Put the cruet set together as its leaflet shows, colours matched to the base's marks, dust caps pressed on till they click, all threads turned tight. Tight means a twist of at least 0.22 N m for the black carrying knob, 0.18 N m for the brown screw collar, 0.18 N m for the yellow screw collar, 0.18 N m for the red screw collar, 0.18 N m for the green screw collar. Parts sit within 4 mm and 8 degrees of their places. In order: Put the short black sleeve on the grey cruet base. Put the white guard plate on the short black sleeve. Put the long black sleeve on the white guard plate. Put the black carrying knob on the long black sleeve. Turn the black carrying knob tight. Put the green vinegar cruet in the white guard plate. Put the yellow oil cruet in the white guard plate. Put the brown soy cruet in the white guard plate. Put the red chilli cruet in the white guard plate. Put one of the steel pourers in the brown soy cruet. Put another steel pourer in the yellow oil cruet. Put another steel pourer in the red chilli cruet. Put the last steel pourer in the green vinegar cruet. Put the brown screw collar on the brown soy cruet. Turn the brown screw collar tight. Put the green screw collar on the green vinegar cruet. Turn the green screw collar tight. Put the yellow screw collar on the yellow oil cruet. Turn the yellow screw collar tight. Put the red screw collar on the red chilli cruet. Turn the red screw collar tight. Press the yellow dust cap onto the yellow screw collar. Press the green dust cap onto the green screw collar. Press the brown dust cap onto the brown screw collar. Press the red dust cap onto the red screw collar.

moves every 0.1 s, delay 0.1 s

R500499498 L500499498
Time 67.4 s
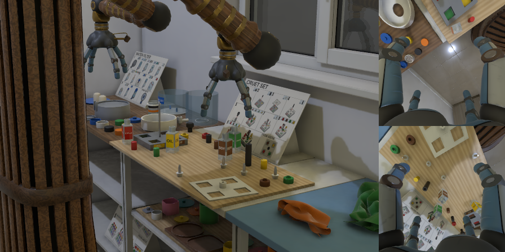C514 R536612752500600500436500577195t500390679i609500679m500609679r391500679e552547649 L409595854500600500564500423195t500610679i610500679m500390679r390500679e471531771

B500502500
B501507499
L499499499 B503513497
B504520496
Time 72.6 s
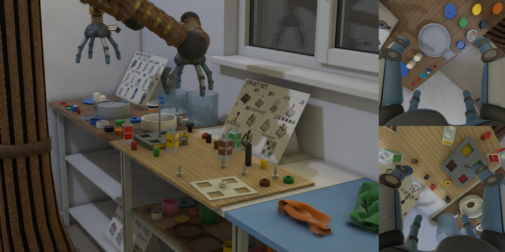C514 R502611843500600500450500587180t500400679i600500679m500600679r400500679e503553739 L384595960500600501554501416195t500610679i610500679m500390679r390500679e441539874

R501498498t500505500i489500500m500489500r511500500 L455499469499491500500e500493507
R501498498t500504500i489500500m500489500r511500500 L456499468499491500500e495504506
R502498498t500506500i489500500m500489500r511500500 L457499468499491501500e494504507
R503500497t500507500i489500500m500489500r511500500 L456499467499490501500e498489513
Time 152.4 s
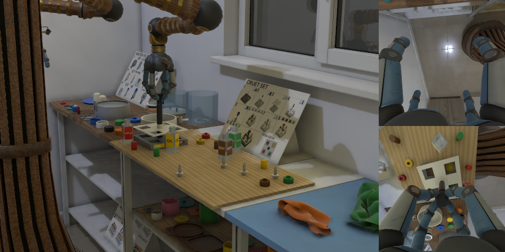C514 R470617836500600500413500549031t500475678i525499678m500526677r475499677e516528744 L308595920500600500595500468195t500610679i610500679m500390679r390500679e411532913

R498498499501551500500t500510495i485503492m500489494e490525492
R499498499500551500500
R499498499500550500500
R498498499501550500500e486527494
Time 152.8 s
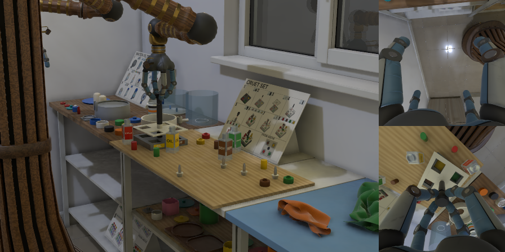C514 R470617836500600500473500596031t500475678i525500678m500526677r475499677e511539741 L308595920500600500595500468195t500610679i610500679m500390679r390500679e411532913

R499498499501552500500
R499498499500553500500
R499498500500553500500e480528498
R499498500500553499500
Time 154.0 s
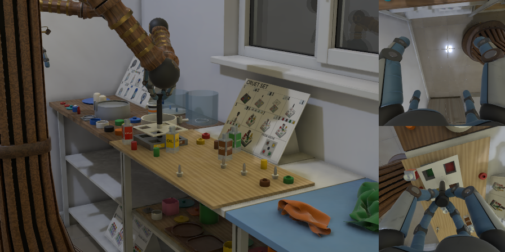C514 R469617836499600500589501454031t500476678i525500678m500526677r475500677e479578737 L308595920500600500595500468195t500610679i610500679m500390679r390500679e411532912

R499498498500550499500e485510504
R499498498500545499500e496502502
R499499498500529499500e501499502
R499499498500511499500
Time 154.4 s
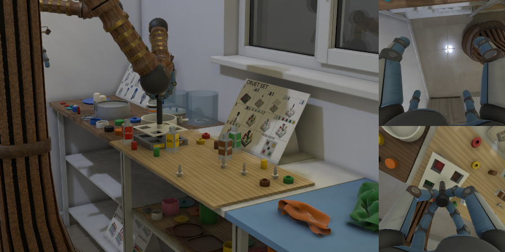C514 R469617836500600500526500404031t500476678i525500678m500526677r475500677e472583738 L308595920500600500595500468195t500610679i610500679m500390679r390500679e411532912

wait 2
Rt500506497i491501496m500493497r508499496
Rt500501500i498500500m500499500r501500500
Rt500499500i501500500m500501500r499500500
Rt500499500i501500500m500502500r498500500
R499499498t500498499i502500499m500502499
Rt500498500i502500500m500503500r497500500
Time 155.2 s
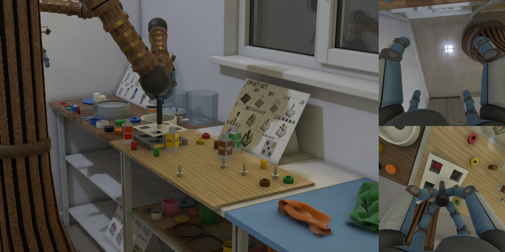C514 R469617836500600500522500402035t500474678i527500679m500528678r473499678e472583738 L308595920500600500595500468195t500610679i610500679m500390679r390500679e411532912

Rt500497499i503501499m500502500
Rt500498500m500500501
Rt500497500i502500500m500500501r498500500
Rt500498501i502500501m500501501r498500501
R500499498500492500500t500498501m500502501r498500501
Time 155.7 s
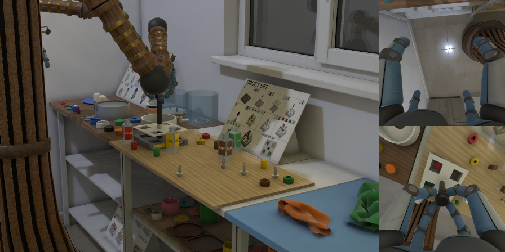C514 R469617836500600500522500402040t500471678i530500678m500530678r471499678e472583738 L308595920500600500595500468195t500610679i610500679m500390679r390500679e411532912

R500499499500472500500r498500501e520487498
R500499499500456500500t500499500i501500500
R501499498500450500500t500499500m500501500e533476497
R500499498500449501500
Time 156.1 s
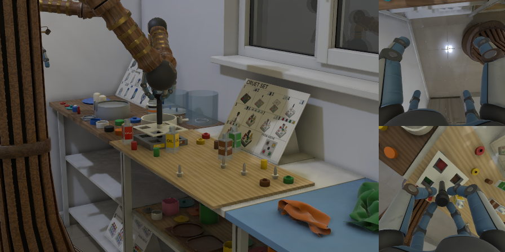C514 R469617836501600500557499418043t500469679i532500679m500531679r469499679e478578737 L308595920500600500595500468195t500610679i610500679m500390679r390500679e411532912

R500499498500449501500e531473499
R499499499500449501500
R500499499500449501500e529471502
R500499499500450501500
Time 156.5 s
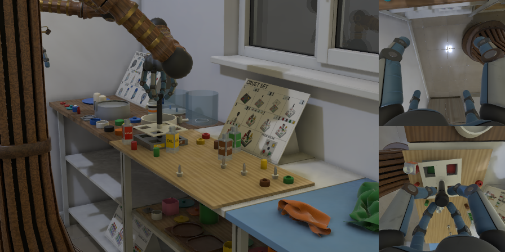C514 R469617836501600500596499473045t500468679i532500679m500532679r469499679e492567736 L308595920500600500595500468195t500610679i610500679m500390679r390500679e411532912

R500498498500450501500e524470504
R499498498500449501500
R500499498500449501500e521470506
R500499499500450500500
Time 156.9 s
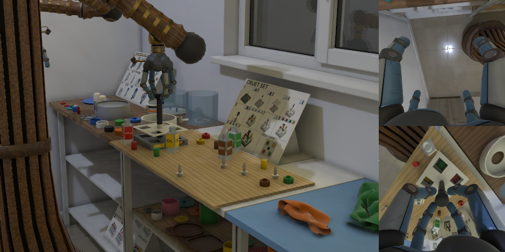C514 R469617836501600500582499558045t500468679i532500679m500532679r468499679e503554737 L308595920500600500595500468195t500610679i610500679m500390679r390500679e411532912

R500499499500450500500e517470508
R499499499500449501500
R500499499500449501500
R500499498500450500500e512473509
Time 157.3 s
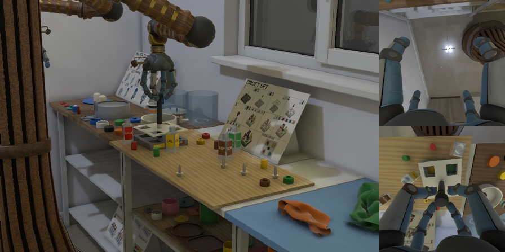C514 R469617836500600500517500599045t500468679i532500679m500532679r468499679e511541740 L308595920500600500595500468195t500610679i610500679m500390679r390500679e411532912

R500498498500450500500
R500498499500450500500
R499499499500450500500e507475510
R499499499500451500500
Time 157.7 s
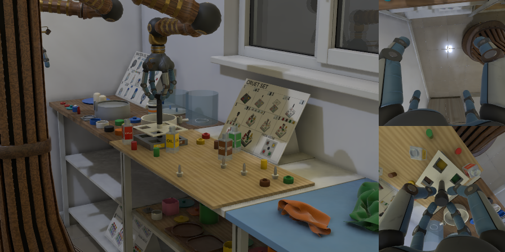C514 R469617836501600500443500582045t500468679i532500679m500532679r468499679e515530744 L308595920500600500595500468195t500610679i610500679m500390679r390500679e411532912

R500499498499452500500
R500499498499452500500e505478510
R500499499500452501500
R500499498500452501500e503480509
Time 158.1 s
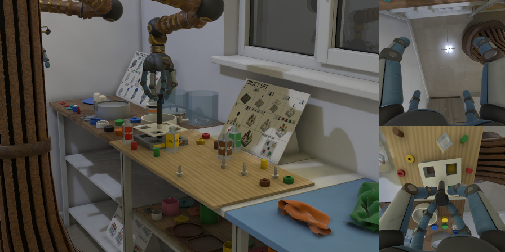C514 R469617836501600500402501521045t500468679i532500679m500532679r468499679e518519748 L308595920500600500595500468195t500610679i610500679m500390679r390500679e411532912

R500499498500452500500
R499499498500452500500e502479510
R499499499500452500500
R500499499500452500500
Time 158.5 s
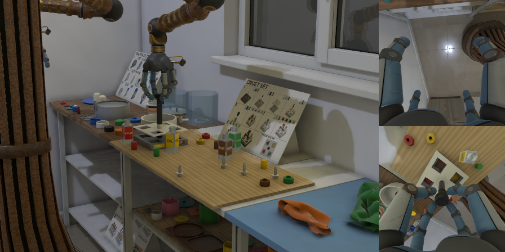C514 R469617836500600500414500449045t500468679i532500679m500532679r468499679e519510752 L308595920500600500595500468195t500610679i610500679m500390679r390500679e411532912

R499499499500452500500e500484509
R500499498500452500500
R500499499500452500500e499485509
R499499498500452501500
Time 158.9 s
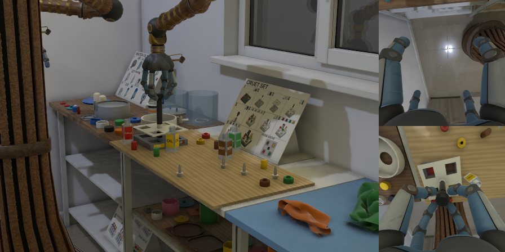C514 R469617836501600500463500407045t500468679i532500679m500532679r468499679e519502756 L308595920500600500595500468195t500610679i610500679m500390679r390500679e411532912

R500499498500464501500e499489506
R500499498500485500500
hold
R499499499501500500500
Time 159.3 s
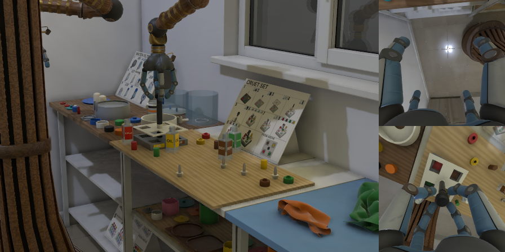C514 R469617836500600500522500402045t500468679i532500679m500532679r468499679e519497759 L308595920500600500595500468195t500610679i610500679m500390679r390500679e411532912

hold
Rm500499500
Rt500504500i495500500m500495500r505501500
hold
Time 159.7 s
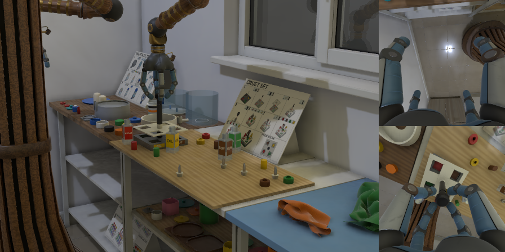C514 R469617836500600500523500403045t500468679i532500679m500532679r468499679e519497758 L308595920500600500595500468195t500610679i610500679m500390679r390500679e411532912

Rt500505500m500495500
Rt500502500m500499500r501500500
Rt500502499i496500498m500495498r504500498
Rt500505497i490500495m500489494r510500495
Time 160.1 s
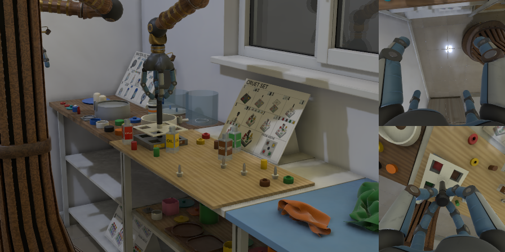C514 R469617836500600500522500403035t500473678i528500679m500528679r473500678e519497758 L308595920500600500595500468195t500610679i610500679m500390679r390500679e411532912

Rt500509495i485500492m500484491r515500492
Rt500506497i488500494m500487494r511500495
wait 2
R499499499500513500500t500507497i487500494m500486493r512500494
R499499499500534500500i486501494
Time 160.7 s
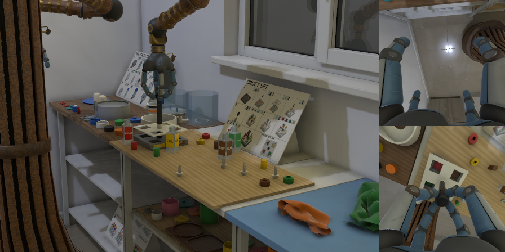C514 R469617836500600500522500403031t500475677i526500678m500526678r476500677e519497758 L308595920500600500595500468195t500610679i610500679m500390679r390500679e411532912

R500499499500546500500e501514493
R500499499500549500500i486502493
R499499499500549500500
R499499498501549500500m499486493r512499494e500517491
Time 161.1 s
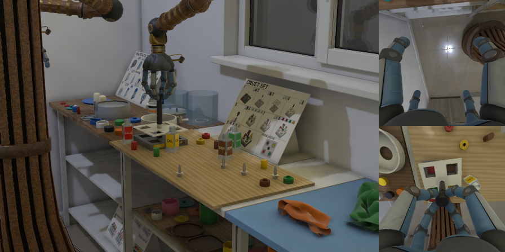C514 R469617836500600500462500408031t500475677i526499678m501526678r476501677e519503755 L308595920500600500595500468195t500610679i610500679m500390679r390500679e411532912

R499499498501549500500
R499499498500549500500
R499499499500549500500e497519495
R499499499500548500500
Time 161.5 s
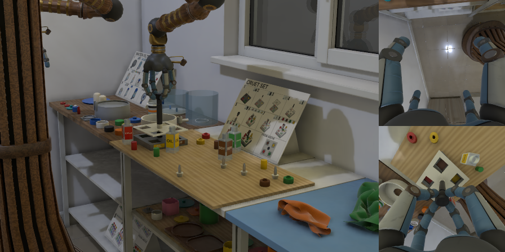C514 R469617836500600500409500459031t500475677i526499678m500525678r476500677e519512751 L308595920500600500595500468195t500610679i610500679m500390679r390500679e411532913

R499499498500548500500
R499499498500549500500e496521492
R499499498500549500500
R498499499500549500500
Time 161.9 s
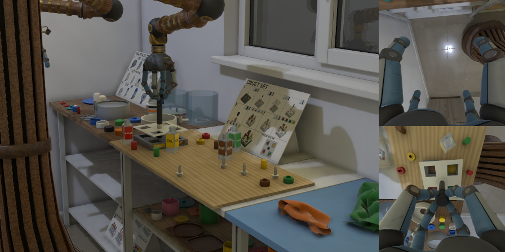C514 R470617836500600500406500533031t500475677i526499678m500525678r476500677e518520747 L308595920500600500595500468195t500610679i610500679m500390679r390500679e411532912

R498499499501549500500e493523494
R498499498501549500500
R498499498500549500500
R498499499500549500500e490524494
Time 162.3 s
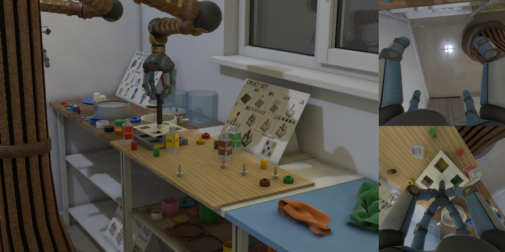C514 R470617836500600500446500584031t500475677i526499678m500525678r476500677e515531743 L308595920500600500595500468195t500610679i610500679m500390679r390500679e411532912

R498499499501550500500
R499499499501551500500e487527493
R499499499500551500500
R498499499500551500500e484528495
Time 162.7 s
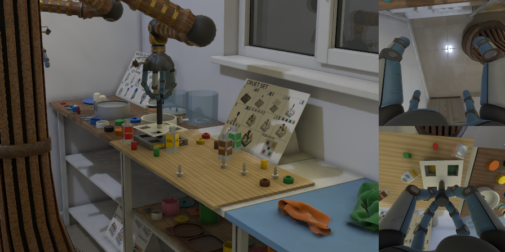C514 R470617836500600500529500596031t500475677i526499677m500525678r475499677e510543740 L308595920500600500595500468195t500610679i610500679m500390679r390500679e411532912

R498499499501552500500
R499499499501552500500e481528496
R499499499500551500500
R498499499500551499500
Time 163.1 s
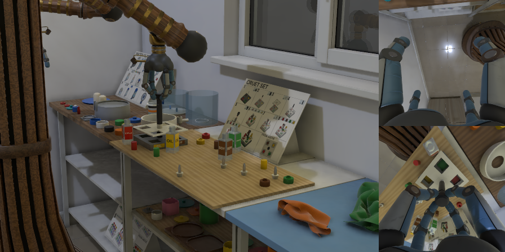C514 R470617836499600500589500546031t500475677i525499677m500525678r475500677e502555737 L308595920500600500595500468195t500610679i610500679m500390679r390500679e411532912

R499499499500551499500t500507496i487503494m500487494r513501493e475528499
R499499499501551499500
R499499499501551499500e473526501
R499499499500551499500
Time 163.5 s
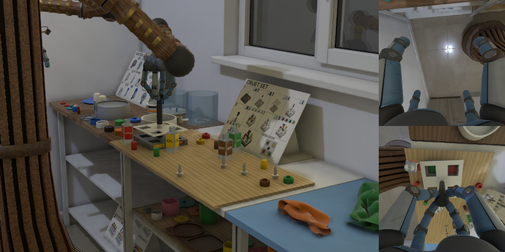C514 R469617836500600500595500469031t500475677i525500677m500525678r475500677e490569736 L308595920500600500595500468195t500610679i610500679m500390679r390500679e411532912

R499499499500550499500e471523505
R499499498500534499500
hold
R499499498500501500500
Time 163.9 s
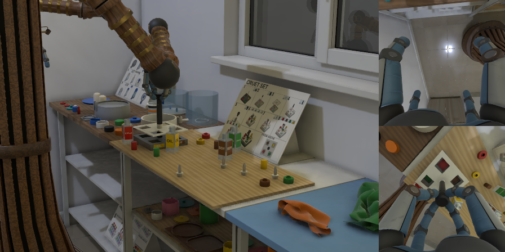C514 R469617836500600500557500418031t500475677i526500678m500526678r476500677e479578737 L308595920500600500595500468195t500610679i610500679m500390679r390500679e411532912

Rr513500494
R500499498500500500500t500506497i489502494m499488494r511500494
Rt500502499i495501498m500495498r505500498
Rt500499500i501500500m500501500r500501500
Rr499500500
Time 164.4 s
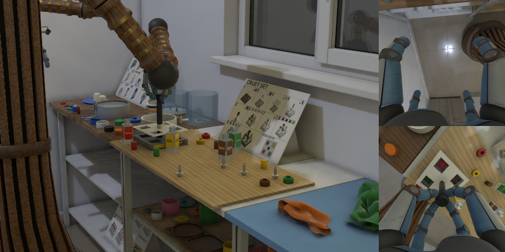C514 R469617836500600500553500415031t500475677i526500678m500525678r476500677e479578737 L308595920500600500595500468195t500610679i610500679m500390679r390500679e411532912

Rt500499500i502500500m500502500r498500500
Rt500498500i502500500m500502500r498500500
Rm500502500
hold
R499499499500498500500t500499500i502501500m500503500r497500500
R499499499500482500500t500498501r497500501e513490500
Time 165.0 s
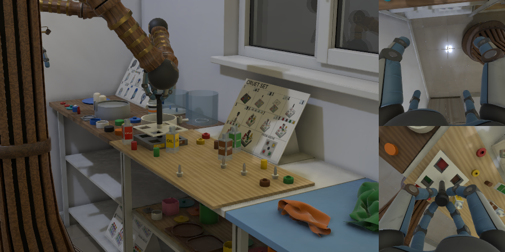C514 R469617836500600500553500415038t500472677i529499678m500529678r473500678e479578737 L308595920500600500595500468195t500610679i610500679m500390679r390500679e411532912

R499499499501461500500t500497501i502500500m500503500r496500501
R500499499501451500500i502500501e531474499
R500499498500449500500t500498501
R500499498500448501500e530470502
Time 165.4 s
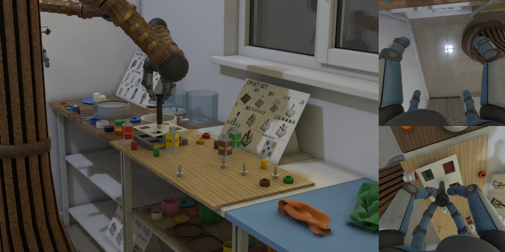C514 R469617836501600500587499450043t500469678i531500678m500532678r469500678e487571736 L308595920500600500595500468195t500610679i610500679m500390679r390500679e411532912

R499499499500448501500
R500499499500449501500e526470504
R499499499500449501500
R500499499500448500500e522469506
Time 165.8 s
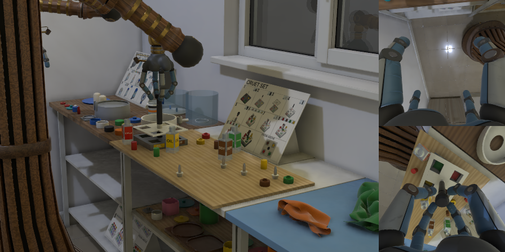C514 R469617836501600500593499537045t500468679i532500679m500532678r468500679e500559737 L308595920500600500595500468195t500610679i610500679m500390679r390500679e411532912

R500499499500448500500
R500498499500449501500
R500498498500449501500e516471507
R500499498500449501500
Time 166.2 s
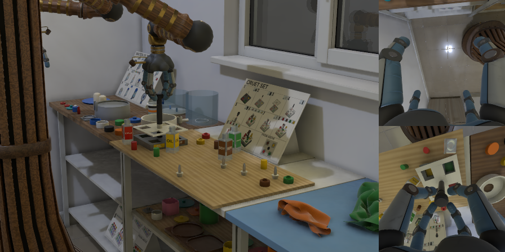C514 R469617836500600500538500593045t500468679i532500679m500532678r468500679e508546739 L308595920500600500595500468195t500610679i610500679m500390679r390500679e411532912

R500499499500449500500e513471510
R500499499500449500500
R500499498499450500500
R499499498499451500500e508475510
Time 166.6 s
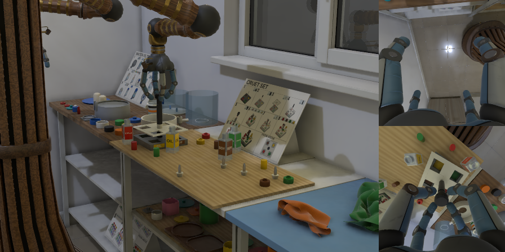C514 R469617836501600500461500592045t500468679i532500679m500532678r468500679e514533743 L308595920500600500595500468195t500610679i610500679m500390679r390500679e411532912

R499499499500452500500
R500499499500451501500
R500499498500451501500e505477509
R500499498500451500500
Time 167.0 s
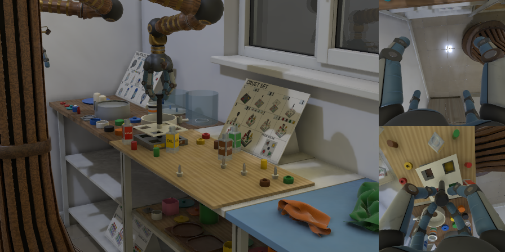C514 R469617836500600500408500540045t500468679i532500679m500532678r468500679e517523747 L308595920500600500595500468195t500610679i610500679m500390679r390500679e411532912

R499499499500451500500
R499499499500451500500e502480511
R500499498500451500500
R500498499500451500500
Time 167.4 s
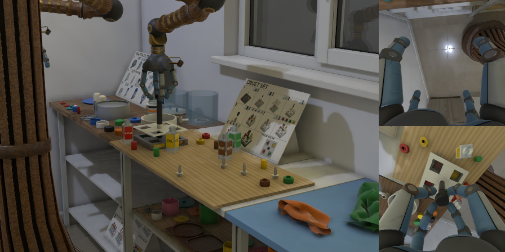C514 R469617836501600500406500466045t500468679i532500679m500532678r468500679e519513751 L308595920500600500595500468195t500610679i610500679m500390679r390500679e411532912

R500499498500452500500e501481509
R499499498500452500500
R499499498500452500500
R500499499500453500500e499485509
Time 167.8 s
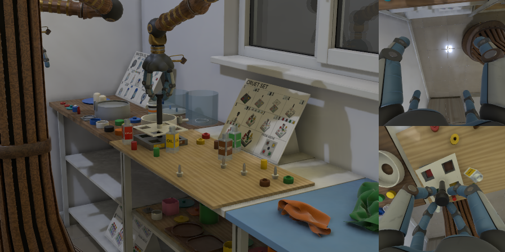C514 R469617836501600500455500411045t500468679i532500679m500532678r468500679e519504755 L308595920500600500595500468195t500610679i610500679m500390679r390500679e411532912

R500499499500453501500
R500499499500455500500
R500500498500470500500e499490506
R500499498500488500500
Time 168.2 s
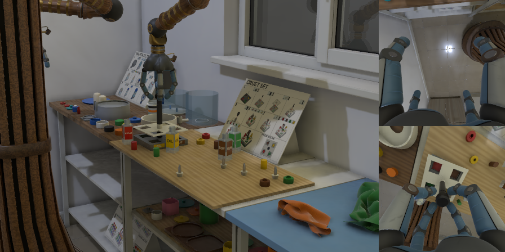C514 R469617836500600500516500401045t500468679i532500679m500532678r468500679e519498758 L308595920500600500595500468195t500610679i610500679m500390679r390500679e411532912

hold
hold
Rt500502500i498500500m500499500r501500500
Rt500505500i495500500m500496500r504500500
Rt500505500i495500500
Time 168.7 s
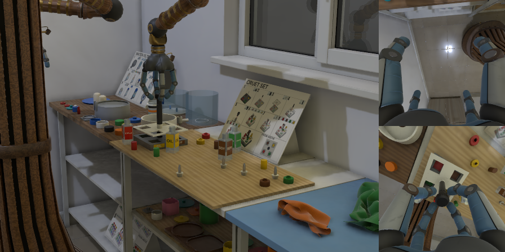C514 R469617836500600500526500404044t500468679i532500679m500532678r468500679e519496759 L308595920500600500595500468195t500610679i610500679m500390679r390500679e411532912

Rt500505500i495500500m500496500r504500500
Ri496500500m500496500r504500500
Rt500502499i496500498m500497499r503500499
Rt500505497i491500495m500493496r507500496
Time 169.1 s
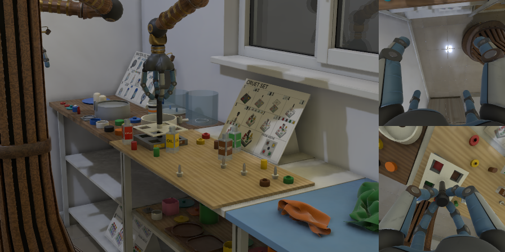C514 R469617836500600500526500403035t500474679i527500679m500528679r473500679e519496759 L308595920500600500595500468195t500610679i610500679m500390679r390500679e411532912

Rt500507496i489500494m500491495r509500495
hold
Rm500491496
R499498498500502500500
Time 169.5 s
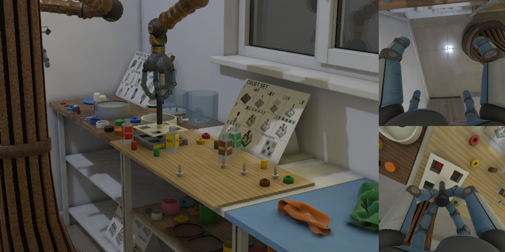C514 R469617836500600500526500403032t500475678i526500678m500527678r475500678e519496759 L308595920500600500595500468195t500610679i610500679m500390679r390500679e411532912

R499498498500517500500
R499499499500535500500
R499499499501544500500t500507497i488501495m500490496r510500496e501514493
R499498498501547500500t500508496i487501493m499488494r511499494
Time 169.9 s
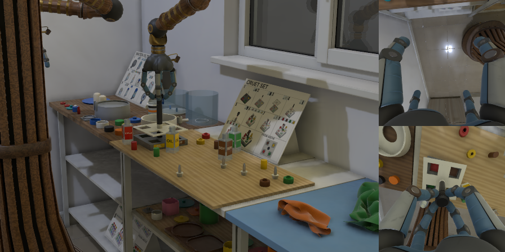C514 R469618836500600500491500400032t500475678i526500678m501526678r475500677e519499758 L308595920500600500595500468195t500610679i610500679m500390679r390500679e411532912

R499498498500548500500t500509496i485501493m499487494r513499494
R499499499500548500500e499518494
R499498499500549500500r512500494
R498498498501549500500e499517492
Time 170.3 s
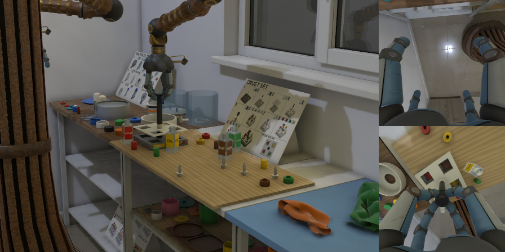C514 R470617836500600500426500433031t500476678i525500678m500526678r475500677e519506754 L308595920500600500595500468195t500610679i610500679m500390679r390500679e411532913

R498499498501549500500
R498499499500549500500
R498498499500549500500e497520493
R498499499500549500500
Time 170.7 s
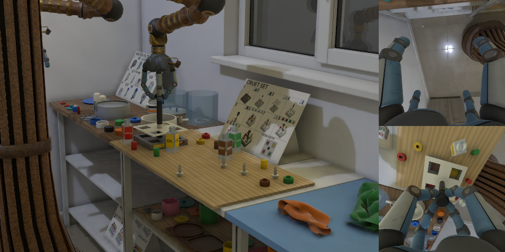C514 R470618836500600500400500502031t500475678i525499678m500526677r475499677e519515750 L308595920500600500595500468195t500610679i610500679m500390679r390500679e411532913

R498499499501549500500e496521492
R499499499501549500500
R499499499500549500500
R498499499500549500500e492524493
